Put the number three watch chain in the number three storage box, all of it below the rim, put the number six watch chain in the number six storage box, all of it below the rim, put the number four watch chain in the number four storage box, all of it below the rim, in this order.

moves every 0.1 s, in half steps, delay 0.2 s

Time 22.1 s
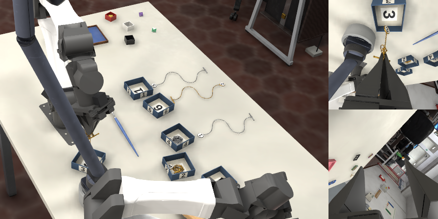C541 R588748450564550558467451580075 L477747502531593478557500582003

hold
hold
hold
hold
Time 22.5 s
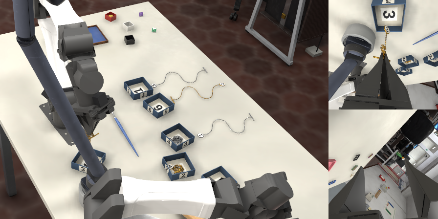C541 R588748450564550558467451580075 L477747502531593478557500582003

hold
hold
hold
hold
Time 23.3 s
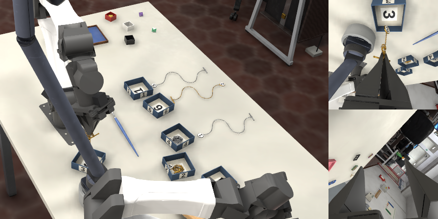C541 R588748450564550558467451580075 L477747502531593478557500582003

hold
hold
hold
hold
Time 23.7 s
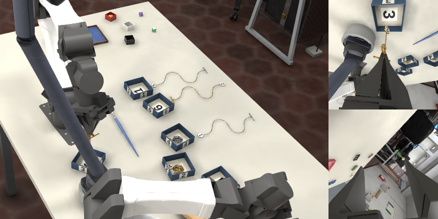C541 R588748450564550558467451580075 L477747502531593478557500582003

hold
hold
hold
hold
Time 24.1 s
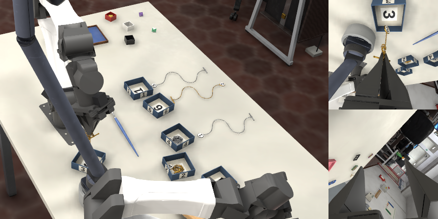C541 R588748450564550558467451580075 L477747502531593478557500582003

hold
hold
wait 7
L507520504503500500500
L509540505506502500500
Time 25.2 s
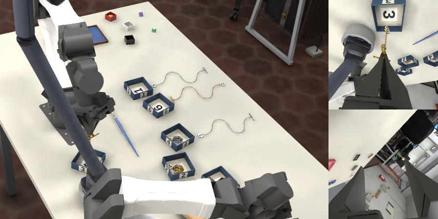C541 R588748450564550558467451580075 L477747502531593478557500582003

L504558507
L499566504501502499500
L497568500496502496500
L497564494491500495500
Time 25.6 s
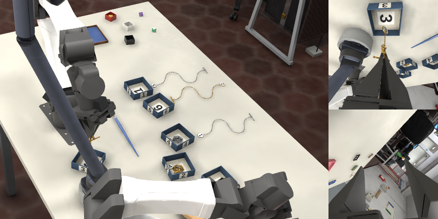C541 R588748450564550558467451580075 L477754504529594481557498582003

L500562492
L501562490
L503564489
L504562487496498496500
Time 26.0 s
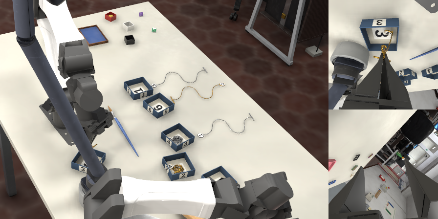C541 R588748450564550558467451580075 L476764505529594481558499581003

L504558487
L507550484497498497521
L507538487
hold
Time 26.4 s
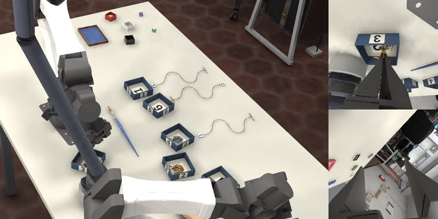C541 R588748450564550558467451580075 L475772505529594481558498581006

hold
L505506491
hold
hold
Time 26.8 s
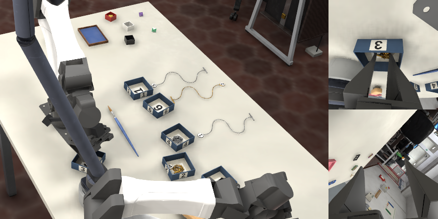C541 R588748450564550558467451580075 L476774504530593480558499582024

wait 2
L497482506503500500500
L496454510
L496416513
L504386513500498500514
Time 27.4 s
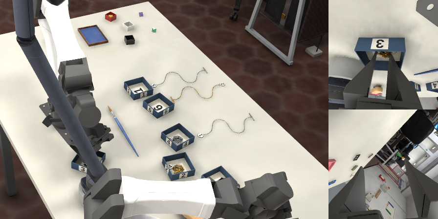C541 R588748450564550558467451580075 L476774504530593480558499582024

L527384524500492503500
L552404544506484506500
L585434562510478510500
L609456569509476511500
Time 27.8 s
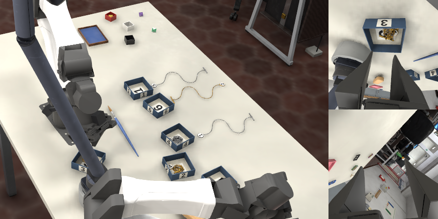C541 R588748450564550558467451580075 L479759503532592477555501583038

L626474565506478508500
L634484562501480504500
L641490558497482500500
L651494556496480496500
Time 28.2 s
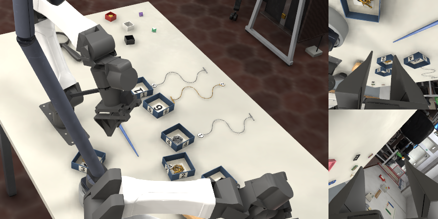C541 R588748450564550558467451580075 L496752513531594489536499593038

L662494556494478492500
L665494556496478490500
L644492547497480489500
L617492535497484489500
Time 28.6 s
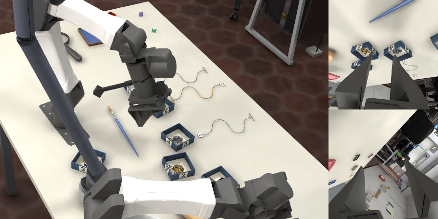C541 R588748450564550558467451580075 L515752523531595494522500598038

L577494518
hold
L524496501
L514496500497500497500
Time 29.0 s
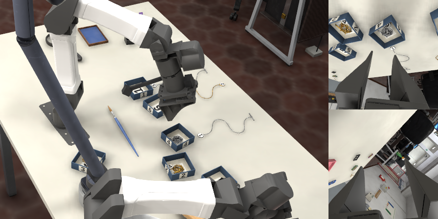C541 R588748450564550558467451580075 L531752529535594496512499599038

hold
L514500500497502497500
L521518504497510497500
L528540508497522497500
L533568509497534497500
L530592509497544500500
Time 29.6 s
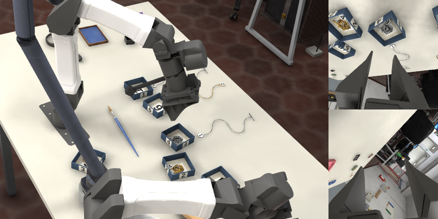C541 R588748450564550558467451580075 L532752529535594495513500599038

L524602507497546503500
L523598502497542500500
L524584501496532496500
L521572501
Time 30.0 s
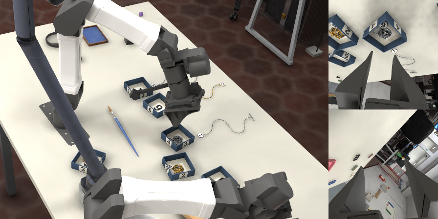C541 R588748450564550558467451580075 L535764530531594489528501596038

L518560501
L516550501
L511544500
L510538498
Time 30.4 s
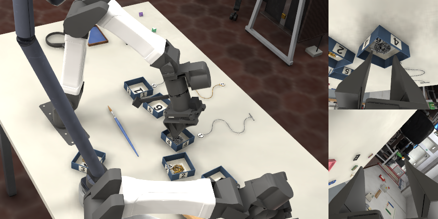C541 R588748450564550558467451580075 L536773531531594485538502593038

L506532500
hold
hold
L499522501500502503462
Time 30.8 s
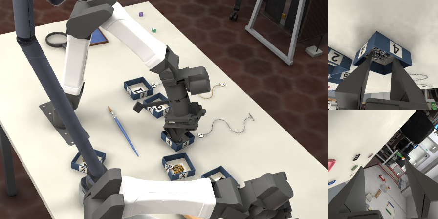C541 R588748450564550558467451580075 L538776530533593485539502592038

hold
hold
hold
L487518504
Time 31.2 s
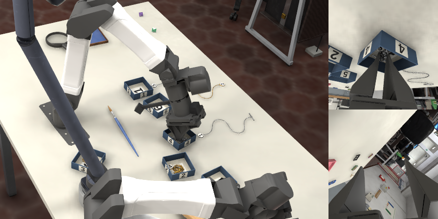C541 R588748450564550558467451580075 L539776530535592484539501592003

L487498504
L485472505
L484440502
L482408499502502510500
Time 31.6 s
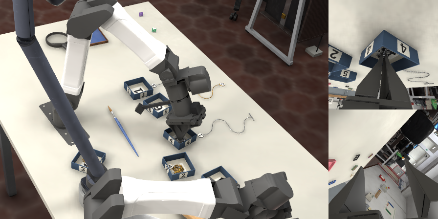C541 R588748450564550558467451580075 L539776530535592484539501592003

L486380497
L491362497
L487360499
L479370499501502504500
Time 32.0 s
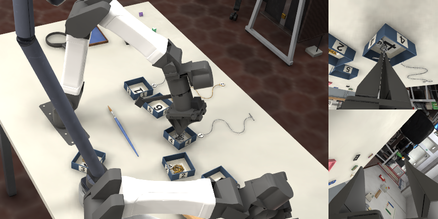C541 R588748450564550558467451580075 L539766530532593484540502592003

L470394499
L467416499
L467444499
L472466498
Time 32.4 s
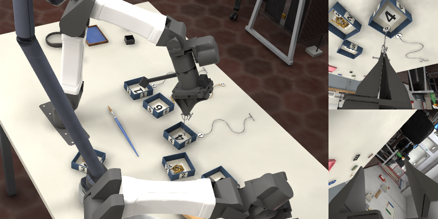C541 R588748450564550558467451580075 L540748530534593484540502592003

hold
hold
hold
hold
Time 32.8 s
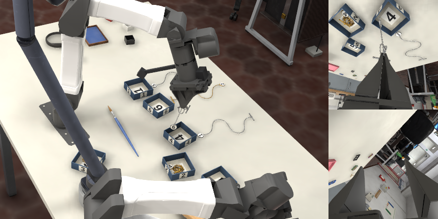C541 R588748450564550558467451580075 L537745530530594484540503592003

hold
hold
hold
hold
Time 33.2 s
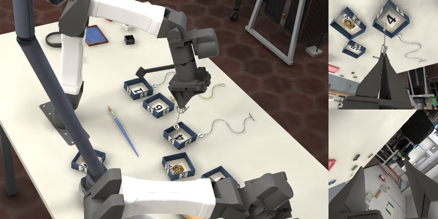C541 R588748450564550558467451580075 L536745530529594484540503592003

hold
hold
hold
hold
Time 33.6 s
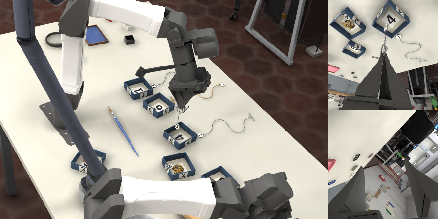C541 R588748450564550558467451580075 L536745530529594484540503592003

hold
hold
hold
hold
